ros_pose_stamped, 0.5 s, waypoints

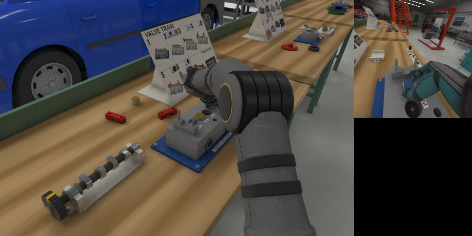R 468 -467 942, 46 -32 -83, -57 -82 -1, 16, tips 13 19 105, 13 58 105, 6 38 53. Base. Camera 81 190 1388, 53 -64 -56, -76 -65 3
pose: {position: {x: 0.4676, y: -0.4672, z: 0.9419}, orientation: {x: 0.911, y: -0.289, z: 0.282, w: 0.086}}
gripper: {position: 0.0165}
thumb: {thumb_x: 0.0134, thumb_y: 0.0189, thumb_z: 0.1045}
index: {index_x: 0.0127, index_y: 0.0579, index_z: 0.1050}
middle: {middle_x: 0.0057, middle_y: 0.0380, middle_z: 0.0530}
base: {forward: 0.0000, left: 0.0000, turn_left: 0.000}

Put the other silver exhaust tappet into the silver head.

pose: {position: {x: 0.4676, y: -0.4673, z: 0.9408}, orientation: {x: 0.911, y: -0.289, z: 0.282, w: 0.085}}
gripper: {position: 0.0365}
thumb: {thumb_x: 0.0125, thumb_y: 0.0063, thumb_z: 0.1045}
index: {index_x: 0.0129, index_y: 0.0743, index_z: 0.1051}
middle: {middle_x: 0.0057, middle_y: 0.0373, middle_z: 0.0605}
